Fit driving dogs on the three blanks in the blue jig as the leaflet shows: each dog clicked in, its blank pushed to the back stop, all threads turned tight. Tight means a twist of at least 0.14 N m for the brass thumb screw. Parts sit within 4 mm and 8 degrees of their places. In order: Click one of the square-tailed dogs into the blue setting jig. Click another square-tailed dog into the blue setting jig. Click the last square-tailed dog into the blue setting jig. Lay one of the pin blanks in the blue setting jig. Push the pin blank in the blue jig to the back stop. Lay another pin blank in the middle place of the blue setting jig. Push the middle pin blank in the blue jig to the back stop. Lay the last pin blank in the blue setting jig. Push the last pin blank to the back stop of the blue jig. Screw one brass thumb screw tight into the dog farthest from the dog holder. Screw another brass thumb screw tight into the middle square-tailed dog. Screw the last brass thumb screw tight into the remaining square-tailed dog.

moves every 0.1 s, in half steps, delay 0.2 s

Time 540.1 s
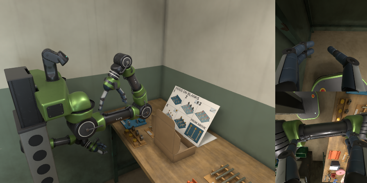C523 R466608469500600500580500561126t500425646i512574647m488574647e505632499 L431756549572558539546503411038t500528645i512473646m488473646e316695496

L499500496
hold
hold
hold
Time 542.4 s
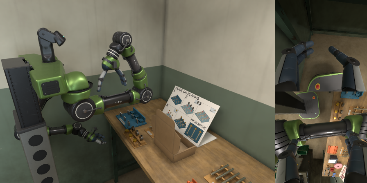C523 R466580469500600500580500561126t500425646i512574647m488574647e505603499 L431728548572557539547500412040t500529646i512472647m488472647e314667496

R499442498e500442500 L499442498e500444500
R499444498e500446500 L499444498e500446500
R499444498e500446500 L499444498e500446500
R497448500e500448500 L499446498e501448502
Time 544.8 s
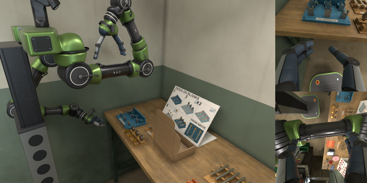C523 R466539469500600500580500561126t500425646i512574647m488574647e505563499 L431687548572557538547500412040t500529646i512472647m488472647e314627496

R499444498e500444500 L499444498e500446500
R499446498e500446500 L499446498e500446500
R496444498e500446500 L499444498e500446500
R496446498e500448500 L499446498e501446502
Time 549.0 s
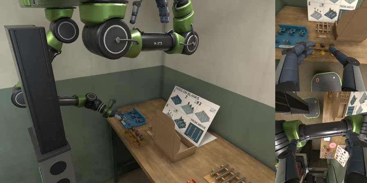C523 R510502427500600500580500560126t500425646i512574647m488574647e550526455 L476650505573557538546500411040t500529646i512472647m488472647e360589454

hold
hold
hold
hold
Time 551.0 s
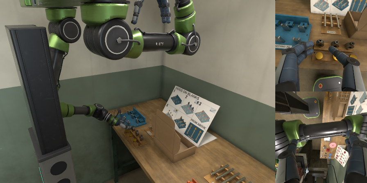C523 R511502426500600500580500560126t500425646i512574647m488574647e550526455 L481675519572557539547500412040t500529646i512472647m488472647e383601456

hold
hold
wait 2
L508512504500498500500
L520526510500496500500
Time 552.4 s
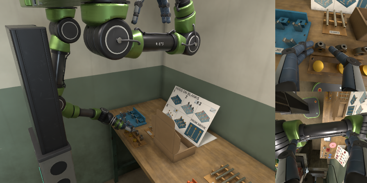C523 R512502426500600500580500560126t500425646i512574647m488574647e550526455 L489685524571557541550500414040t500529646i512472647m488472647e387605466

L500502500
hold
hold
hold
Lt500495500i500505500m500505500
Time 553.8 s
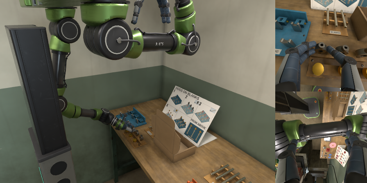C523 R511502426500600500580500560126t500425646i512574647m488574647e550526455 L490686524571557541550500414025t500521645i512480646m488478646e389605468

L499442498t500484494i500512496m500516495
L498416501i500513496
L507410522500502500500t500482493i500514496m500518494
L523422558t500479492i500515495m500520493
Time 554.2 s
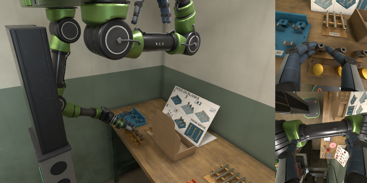C523 R512502426500600500580500560126t500425646i512574647m488574647e550526455 L490680524571558541550500414023t500520644i512481645m488478646e386604465

L539448593t500477490i500517494m500522492
L549472616500502500500i500517493m500522491
L550488625500502500500t500478490
L550496627i500516494m500521492
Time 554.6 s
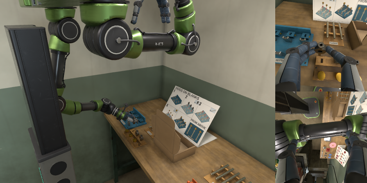C523 R511502426500600500580500560126t500425646i512574647m488574647e550526455 L493669532571558540549500413022t500519644i512482646m488478646e390605466

L543510612500502500500
L534530587t500479491
L521546554
L510552527
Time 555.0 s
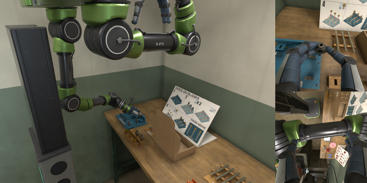C523 R512502426500600500580500560126t500425646i512574647m488574647e550526455 L503669554572558539548500412022t500519644i512482646m488479646e407610483

L503544510
L500528503
hold
hold
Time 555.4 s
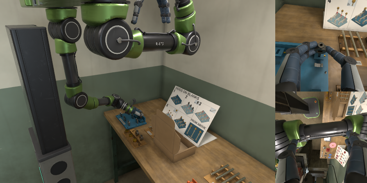C523 R511502426500600500580500560126t500425646i512574647m488574647e550526455 L505676560572558539548500412022t500519644i512482646m488479646e410610488

hold
hold
L498502497504498495500
L495504496506496491500
L494508495504496489500
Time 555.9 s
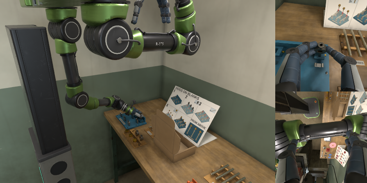C523 R511502426500600500580500560126t500425646i512574647m488574647e550526455 L505678560572558539548500412022t500519644i512482646m488479646e411610489

L495510496504496489500
L496512498
L498516497
hold
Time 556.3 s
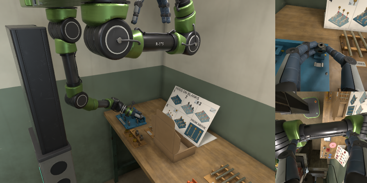C523 R511502426500600500580500560126t500425646i512574647m488574647e550526455 L504680559574552542550499413022t500519644i512482646m488479646e410610489

L499506498
hold
hold
hold
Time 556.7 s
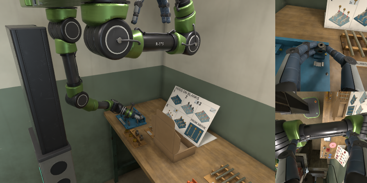C523 R511502426500600500580500560126t500425646i512574647m488574647e550526455 L504682559574551543550499413022t500519644i512482646m488479646e411610489

L498506497
L499516498
L499522498
L499526498
L498526497
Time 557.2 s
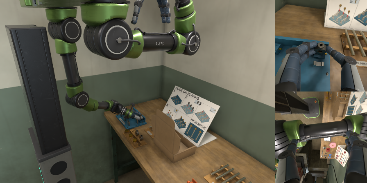C523 R511502426500600500580500560126t500425646i512574647m488574647e550526455 L504683559574551543550499414022t500519644i512482646m488479646e412610491

L496532498
L496532498t500478490m500519493
L498528497
L498518497t500476489i500518493m500520493
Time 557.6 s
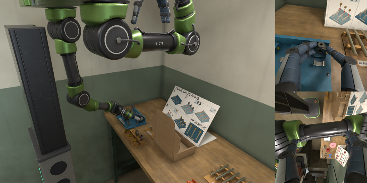C523 R511502425500600500580500560126t500425646i512574647m488574647e550526455 L505685559575550543550500413022t500519644i512481646m488479646e413609492

L498506497t500475488i500520492m500521492
L498498497t500474488m500522492
L498490497
L498488497
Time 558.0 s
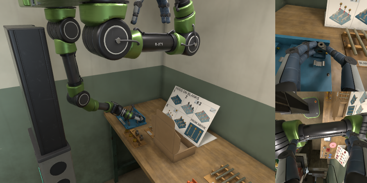C523 R511502425500600500580500560126t500425646i512574647m488574647e550527455 L505685559575550543550500414022t500519644i512481645m488479646e413609492

L498486497m500523491
L498486497
hold
Lt500476489i500517494
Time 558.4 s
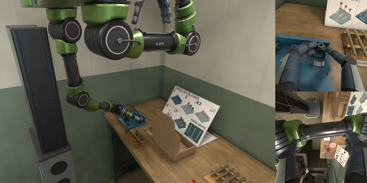C523 R512502427500600500580500560126t500425646i512574647m488574647e550526455 L505684559574552543550499414021t500519644i512482645m488478646e412610490

hold
Lt500478490i500515494m500523491
Lt500479491i500513495
L497494500t500489496i500507498m500512496
L496500498t500501500i500499500m500501500
L491496494t500501500i500498500m500499500
L482486489t500502500i500497500m500497500
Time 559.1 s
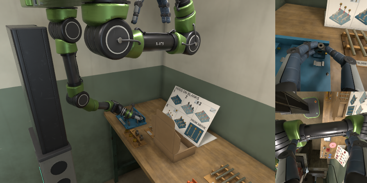C523 R511502426500600500580500560126t500425646i512574647m488574647e550526455 L505683559574552543550499413020t500518644i512484645m488477647e411610490

L470470480t500503500i500495501m500497500
L462446476t500506500i500492500m500496499
L461436457500500503500t500506501i500492501
L461440427498500504500t500505501i500493501m500498499
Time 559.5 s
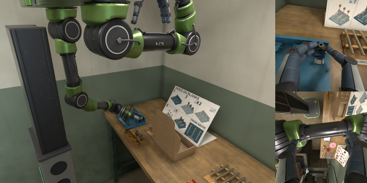C523 R511502426500600500580500560126t500425646i512574647m488574647e550526455 L502680558574551543550499413027t500522644i512480645m488474647e408610485

L464456395498502504500t500504501
L467476372498502504500
L472490361498504504500
L474498357498504504500
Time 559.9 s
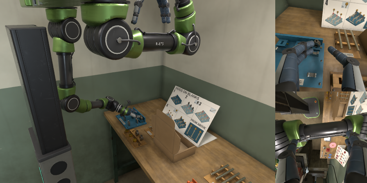C523 R511502426500600500580500560126t500425646i512574647m488574647e550526455 L495671545573554542550500413038t500528645i512473646m488472646e397608471

L475504359
L475508362498502504500
L475516379
L478522407498502501500
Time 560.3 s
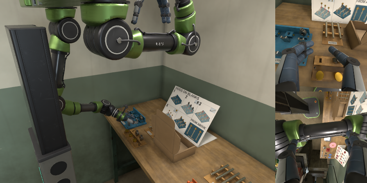C523 R511502426500600500580500560126t500425646i512574647m488574647e550526455 L492671525572556541549500413039t500529645i512473646m488472646e385604465

L483520440
L489514468
hold
hold
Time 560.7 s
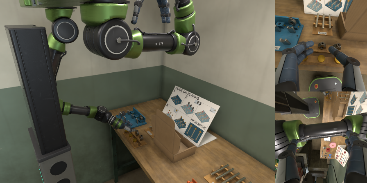C523 R511502426500600500580500560126t500425646i512574647m488574647e550526455 L489674508572557540548500412039t500529645i512473646m488472646e372600469

hold
hold
L508512504
L520526510
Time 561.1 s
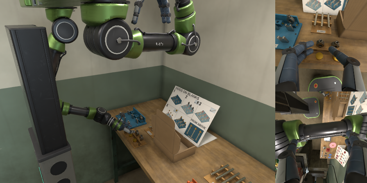C523 R512502426500600500580500560126t500425646i512574647m488574647e550526455 L488675506572557539548500412039t500529645i512473646m488472646e371600470

L531538515
L535542517500498500500
L532538516
L525530514
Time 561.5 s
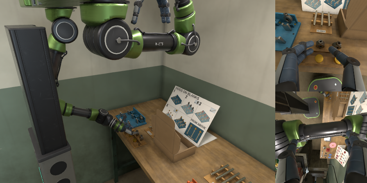C523 R511502426500600500580500560126t500425646i512574647m488574647e550526455 L491679508572557539548500412039t500529645i512473646m488472646e375602471

L518522511
L516518508
hold
hold
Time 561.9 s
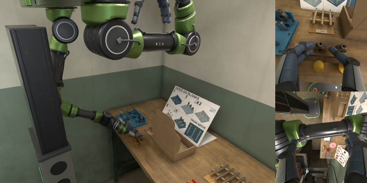C523 R512502426500600500580500560126t500425646i512574647m488574647e550526455 L496684511572557540549500413039t500529645i512473646m488472646e381604474

L500502500
hold
hold
hold
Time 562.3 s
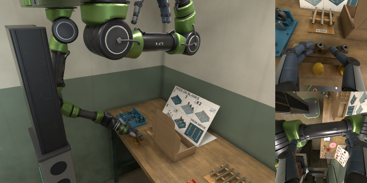C523 R511502426500600500580500560126t500425646i512574647m488574647e550526455 L497686511572557540549500413039t500529645i512473646m488472646e383605475

Lt500493500i500505500m500508500
Lt500490500m500510500
Lt500496500m500506500
Lt500496500i500505500m500504500
Lt500501500i500505500m500499500
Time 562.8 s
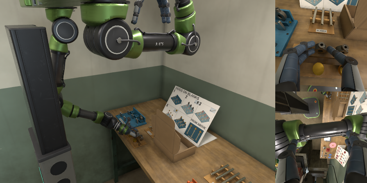C523 R511502426500600500580500560126t500425646i512574647m488574647e550526455 L497686511572557540549500413028t500522645i512477646m488478647e383605475

Lt500499500i500499500m500501500
Lt500489496i500507497m500509497
Lt500479491i500514494m500517494
Lt500481492i500514495
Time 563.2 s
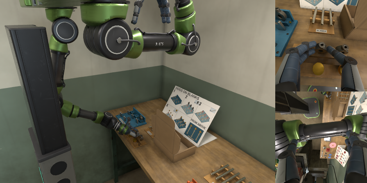C523 R511502426500600500580500560126t500425646i512574647m488574647e550526455 L497686511572557540549500413028t500523645i512479647m488477647e383605475

Lt500482493i500514496m500517495
L499488498m500517494
L499470498
L499446498
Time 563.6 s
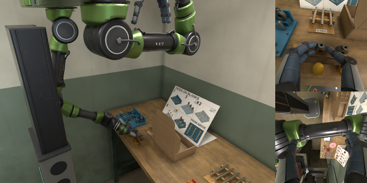C523 R512502426500600500580500560126t500425646i512574647m488574647e550526455 L497685511572557540549500413023t500519644i512480646m488478646e383605475

L498426501
L498416517
L497420547t500479492i500516494m500520493
L498440581500500500500t500477490i500518493m500522492
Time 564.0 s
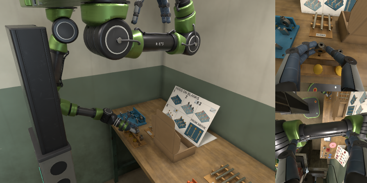C523 R511502426500600500580500560126t500425646i512574647m488574647e550526455 L497677511572557540549500413023t500519644i512481646m488478646e380604474

L497464607t500476489i500519492m500523491
L496484622t500477490i500518493
L497494630t500478490i500517493
L495496631m500522491
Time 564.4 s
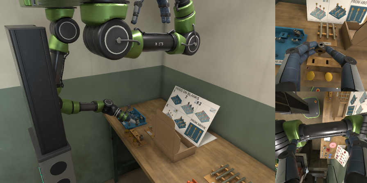C523 R511502426500600500580500560126t500425646i512574647m488574647e550526455 L497668527572557539548500412022t500519644i512482646m488478646e387605468

L495496631501500502500
L494496629
L494496629
L495500628500500500500
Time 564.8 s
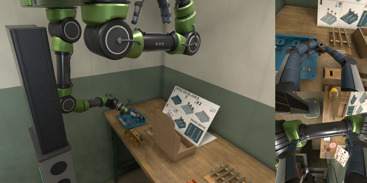C523 R512502426500600500580500560126t500425646i512574647m488574647e550526455 L497667546572557539548500412022t500519644i512482645m488479646e398608472

L497502624
L497514607
L497532580
L496548548
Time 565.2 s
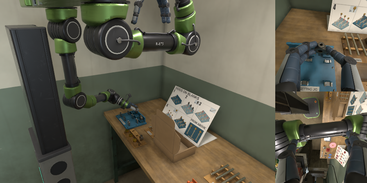C523 R511502426500600500580500560126t500425646i512574647m488574647e550526455 L496668570572557539548500412022t500519644i512482645m488479646e411610490

L497552522
L498542507
hold
hold
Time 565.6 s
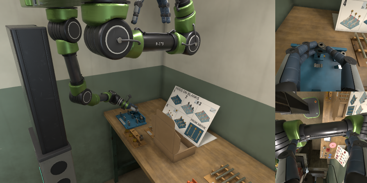C523 R511502426500600500580500560126t500425646i512574647m488574647e550526455 L496676576572557539548500412022t500519644i512482645m488479646e414609497

hold
hold
L496502498502498496500
L495506496503498490500
L492512496502496489500
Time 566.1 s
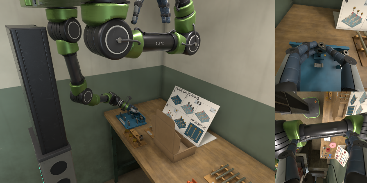C523 R511502426500600500580500560126t500425646i512574647m488574647e550526455 L496678576572557539548500412022t500519644i512482645m488479646e415609499

L495512496502496489500
L496514498
L498516497
hold
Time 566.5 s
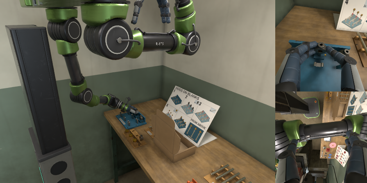C523 R511502426500600500580500560126t500425646i512574647m488574647e550526455 L496679576574553541549498413022t500519644i512482645m488479646e414609499

L499506498
hold
hold
hold
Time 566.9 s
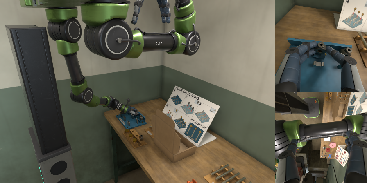C523 R511502426500600500580500560126t500425646i512574647m488574647e550526455 L495682576575552542550498413022t500519644i512482645m488479646e415608500

L499506498
L499514498
L499522498
L498526497
